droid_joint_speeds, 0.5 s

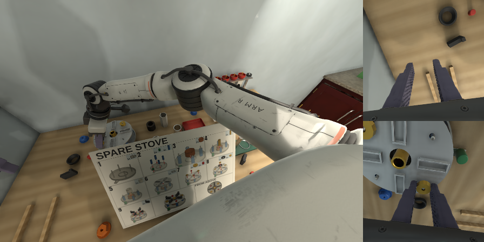R joints 88 -13 -108 43 -64 56 -34, 544 180 909, 5 41 -91, -99 12 0, 26. L joints 109 61 -116 82 100 -82 3, 497 431 976, 0 0 -100, -26 -97 0, 37. Torso joints 401. Base. Head -24 49. Camera 141 -32 1367, 60 -27 -75, -41 -91 0

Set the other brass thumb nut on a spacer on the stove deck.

[0.00, 0.00, 0.00, 0.01, 0.00, 0.00, 0.01, 0.71, 0.00, 0.00, 0.00, 0.00, 0.00, 0.00, 0.00, 0.71, 0.000, 0.000, 0.000, 0.000, 0.00, 0.00]
